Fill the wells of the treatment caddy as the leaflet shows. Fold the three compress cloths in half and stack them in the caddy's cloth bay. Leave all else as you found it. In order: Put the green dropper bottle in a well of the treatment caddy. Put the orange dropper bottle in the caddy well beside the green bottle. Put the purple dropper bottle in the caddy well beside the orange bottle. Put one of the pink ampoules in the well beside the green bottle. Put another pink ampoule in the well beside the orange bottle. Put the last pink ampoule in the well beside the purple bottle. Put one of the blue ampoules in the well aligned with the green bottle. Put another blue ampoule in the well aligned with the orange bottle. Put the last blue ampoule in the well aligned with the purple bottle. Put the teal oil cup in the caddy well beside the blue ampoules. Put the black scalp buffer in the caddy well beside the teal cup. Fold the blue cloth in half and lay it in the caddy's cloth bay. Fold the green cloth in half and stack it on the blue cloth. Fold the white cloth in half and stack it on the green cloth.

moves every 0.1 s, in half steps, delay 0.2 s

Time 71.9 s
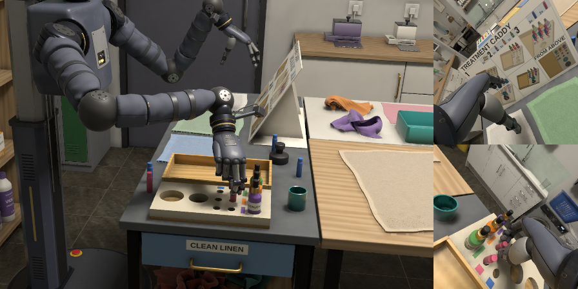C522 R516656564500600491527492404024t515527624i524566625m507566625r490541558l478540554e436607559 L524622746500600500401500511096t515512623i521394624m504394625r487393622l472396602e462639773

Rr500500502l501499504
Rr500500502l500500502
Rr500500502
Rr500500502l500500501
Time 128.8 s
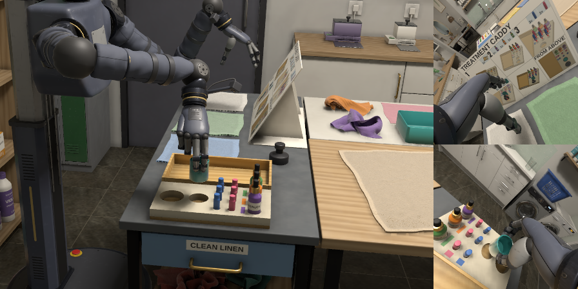C522 R494643565500600498504498400041t515518624i524573625m506574625r490543556l478542551e426576552 L524622746500600500401500511096t515512623i521394624m504394625r487393622l472396602e462639773

R500530500
R498520501
R498510501
hold
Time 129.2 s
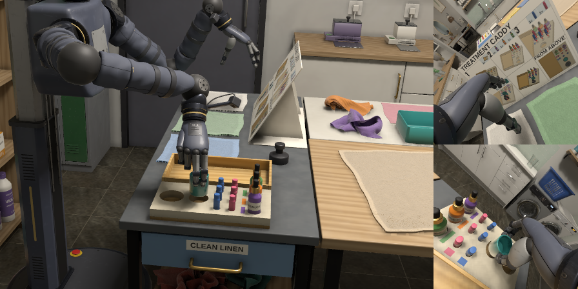C522 R494651565500600498504498400041t515518624i524574625m506574625r490543556l478542551e428578552 L524622746500600500401500511096t515512623i521394624m504394625r488393622l472396602e462639773

hold
hold
R501502502
R501504502t500513498
R500508500
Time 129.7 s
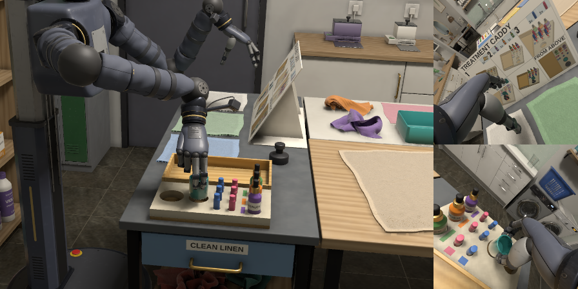C522 R494652566500600498504498400041t515518624i524574625m506574625r490543556l478542551e428578553 L524622746500600500401500511096t515512623i521394624m504394625r488393622l472396602e462639773

R500512500
R500514500
R500514500
R500514500e504498502
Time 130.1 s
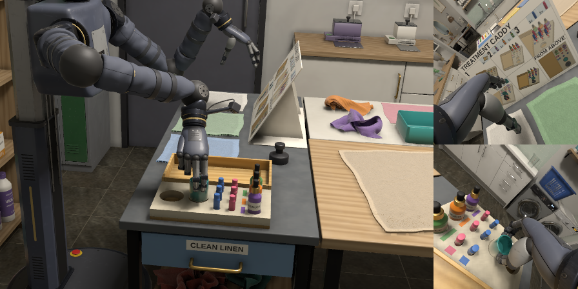C522 R495654566500600498504498400041t514518624i524574625m506574625r490543556l478542551e429579553 L524622746500600500401500511096t515512623i521394624m504394625r488393622l472396602e462639773

R500512500
R500512500
R498514501
hold
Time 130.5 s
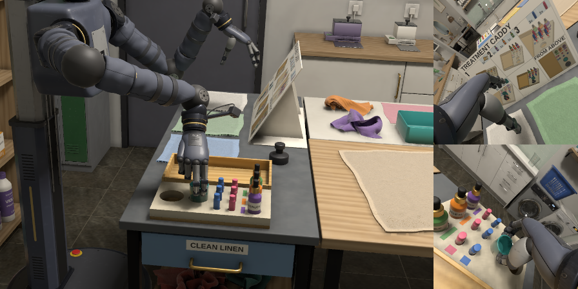C522 R495657566500600498504498400041t514518624i524574625m506574625r490543556l478542551e430580553 L524622746500600500401500511096t515512623i521394624m504394625r488393622l472396602e462639773

hold
hold
Rt500506499i500497499m500497499
Rt501500500i500499500m500499500
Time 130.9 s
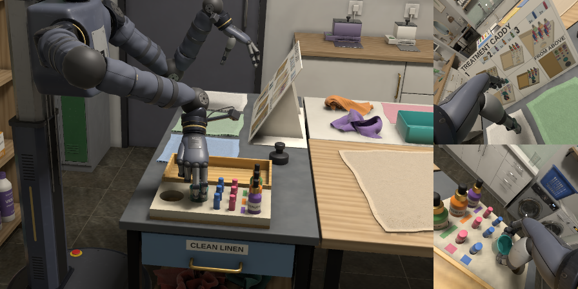C522 R495659566500600498504498400041t514518624i524574625m506574625r490543556l478542551e430580553 L524622746500600500401500511096t515512623i521394624m504394625r487393622l472396602e462639773

Rt500499500i500502500m500502500
R500500500t500498500i500503500m500503500
Rt500497500i500504500m500504500
Rt500493500i500508500m500508500r500499502l500499501
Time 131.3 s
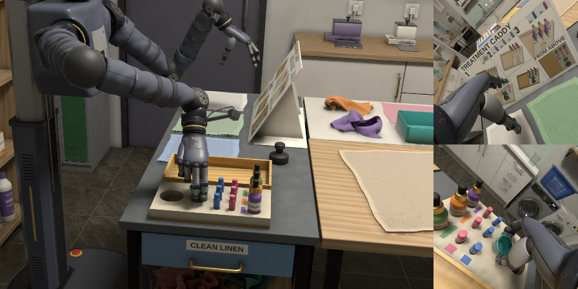C522 R495658566500600498504498400045t514516624i524576625m506576626r490543556l478542551e430580553 L524622746500600500401500511096t515512623i521394624m504394625r487393622l472396602e462639773

Rr500500504l500500503
Rr500499503l500499503
Rr500497504l501498506
Rt501500500r500497504
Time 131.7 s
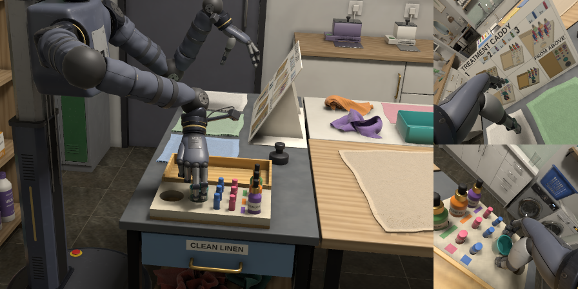C522 R495659566500600498504498400059t514510624i524583625m506584626r490542559l478541554e430580553 L524622746500600500401500511096t515512623i521394624m504394625r488393622l472396602e462639773

Rl500500503
Rr500500502l500500502
Rr500500502
hold
Rr500500502
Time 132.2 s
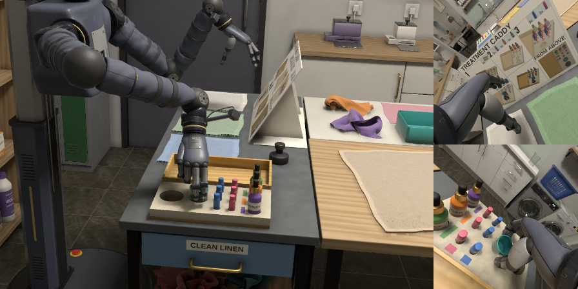C522 R495659566500600498504498400059t515510624i524583625m506584626r490539564l478539559e430580553 L524622746500600500401500511096t515512623i521394624m504394625r487393622l472396602e462639773

R500496500r500501501
R500488500r500501501
R500474500
R500462500
R500452503
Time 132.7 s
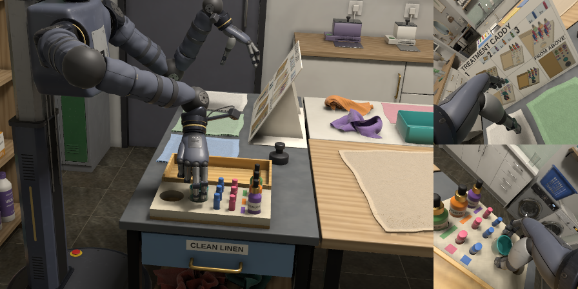C522 R495657566500600498504498400059t515510624i524583625m506584626r490540566l478539559e429579553 L524622746500600500401500511096t515512623i521394624m504394625r488393622l472396602e462639773

R504442507
R511446520500494500500t500503500i500499500m500499500l501500500e504476505
R522464536500482500500t500508500i499496500m500496499r500500499l501500499
R531482550500472500500t500503500i500498500m500498500r501500500l501500500
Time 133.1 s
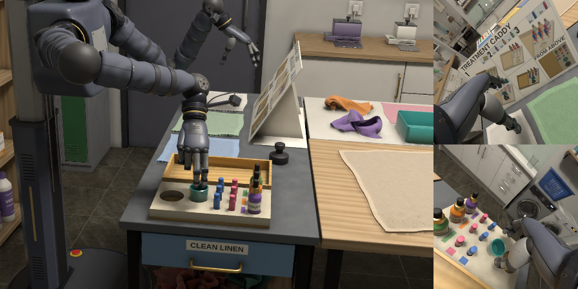C522 R495646567500600498505498400059t515510624i524583625m506584626r490540566l478539559e428576553 L524622746500600500401500511096t515512623i521394624m504394625r487393622l472396602e462639773

R538494562500466500500t500508499i500495499m500495499r500500499l500500499
R542498569500464500500t500499500i500499500m500499500r500500501l500500501
R543498571500466500500t500498500e543488527
R543498571500466500500e540484527
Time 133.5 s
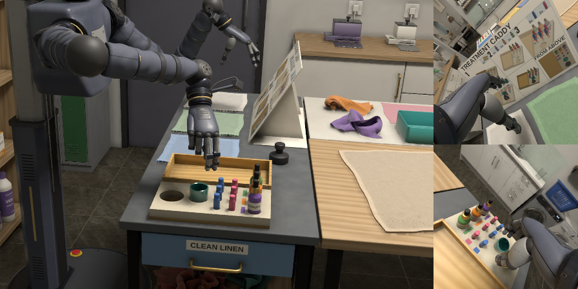C522 R502642578500600498526498403047t515517624i524579625m506579625r490540565l479539559e435574557 L524622746500600500401500511096t515512623i521394624m504394625r488393622l472396602e462639773

R543498571500464500500i500501500
R543498571500464500500
R542498569500466497500
R542498569500466497500
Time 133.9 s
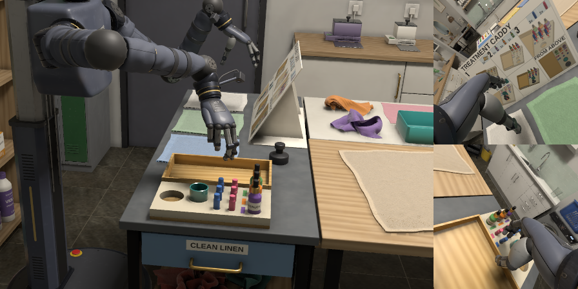C522 R511642593500600498550498413051t515514624i524580625m506580625r490540566l479539560e444572563 L524622746500600500401500511096t515512623i521394624m504394625r487393622l472396602e462639773

R542498567500464500500e534492532
R542500564500466500500e534494532
R542500561502470499500e531496531
R545502558502476499500
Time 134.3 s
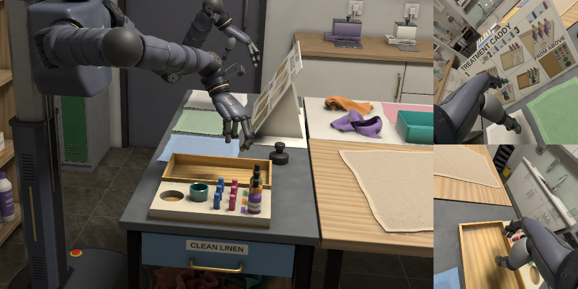C522 R521642608501600498571498429051t515514624i524580625m506580625r490540566l479539560e452571570 L524622746500600500401500511096t515512623i521394624m504394625r488393622l472396602e462639773

R550504557502480499500
R553504558500482500500
R553506558500482500500
R554506556500480497500
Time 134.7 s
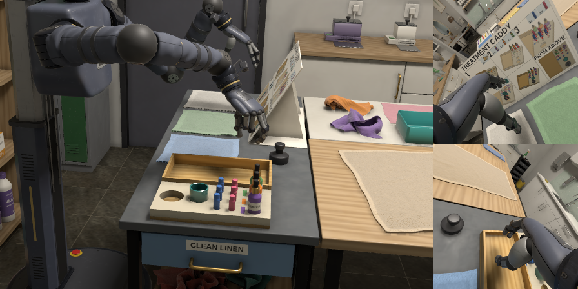C522 R531643621502600499582498443051t515514624i524580625m506580625r490540566l479539560e460572578 L524622746500600500401500511096t515512623i521394624m504394625r487393622l472396602e462639773

R553508555500480497500e532506549
R552506553502482499500
R552506553502482499500
R547510547500484500500
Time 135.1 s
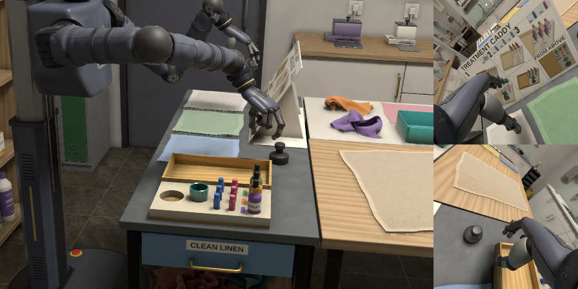C522 R542644633502600499589498455051t515514624i524580625m506580625r490540566l479539560e467574589 L524622746500600500401500511096t515512623i521394624m504394625r488393622l472396602e462639773

R538514536499486498500
R526524525500490497500
R514534514
R506540508
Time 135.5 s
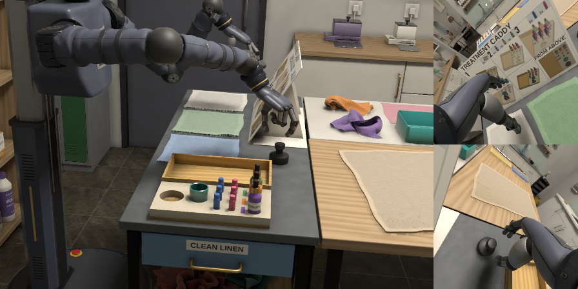C522 R552647642502600499594498465051t515514624i524580625m506580625r490540566l479539560e471578597 L524622746500600500401500511096t515512623i521394624m504394625r488393622l472396602e462639773

R501540502500500500500
R500536500e502512506
R500526500
R500514500
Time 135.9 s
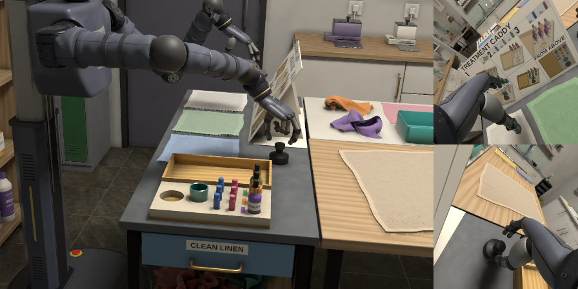C522 R553655644502600499594498466051t515514624i524580625m506580625r490540566l479539560e472583599 L524622746500600500401500511096t515512623i521394624m504394625r487393622l472396602e462639773

hold
hold
hold
Rt500505500i500495500m500495500
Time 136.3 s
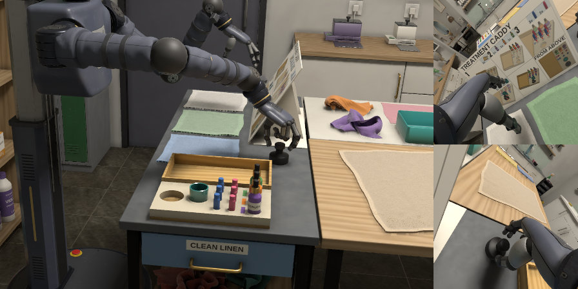C522 R553658644502600499594498466051t515514624i524580625m506580625r490540566l479539560e473583600 L524622746500600500401500511096t515512623i521394624m504394625r488393622l472396602e462639773

hold
Rt500505500i500495500m500495500
Rt500504500i500495500m500496500
Rt500504500i500495500m500496500
Ri500495500m500496500
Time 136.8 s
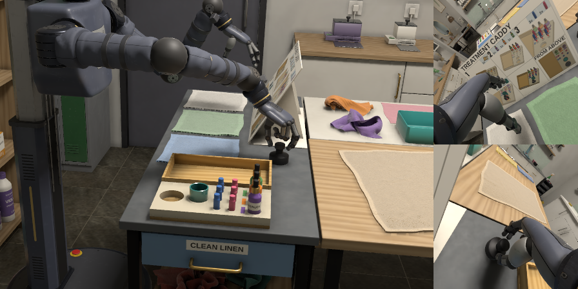C522 R553658644502600499594497466040t515519624i524574625m506574625r490540566l479539560e473583600 L524622746500600500401500511096t515512623i521394624m504394625r488393622l472396602e462639773

Rt500504500i500495500m500496500
Rt500504500i500495500m500496500
Rt500504500i500495500m500496500
Rt500504500i500495500m500496500
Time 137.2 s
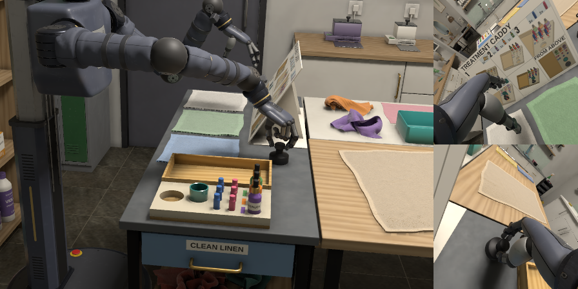C522 R553658644502600499594497466029t515524624i524568625m506569625r490540566l479539560e473583600 L524622746500600500401500511096t515512623i521394624m504394625r487393622l472396602e462639773

Rt500504500i500499500m500496500
Rt500504499i500497499m500498499r500500499
Rt501515496i499492498m500494498r500500497l500500498
Rt502524492i498488496m499490495
Rr500500497l501500497
